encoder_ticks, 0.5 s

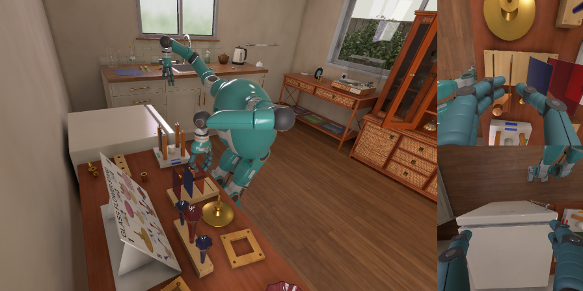R joints 101 119 -45 115 123 -111 -58, 324 -414 330, 0 0 -100, 0 100 0, 126, tips 0 -75 146, 12 74 147, -12 74 147. L joints 121 94 -97 117 -77 79 45, 443 324 143, 0 0 -100, 100 0 0, 17, tips 0 18 145, 12 -16 146, -12 -16 147. Torso joints 406. Base. Camera 818 1030 737, -47 -72 -51, -86 51 8
3195,3399,1533,3354,3446,789,1388,126,0,-75,146,12,74,147,-12,74,147,3429,3122,950,3378,1177,2949,2565,17,0,18,145,12,-16,146,-12,-16,147,406,0,0,2048

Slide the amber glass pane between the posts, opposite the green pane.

3194,3399,1533,3354,3446,789,1388,126,0,-75,146,12,74,147,-12,74,147,3423,3121,948,3378,1172,2942,2566,7,0,13,145,12,-12,146,-12,-11,147,406,0,0,2048
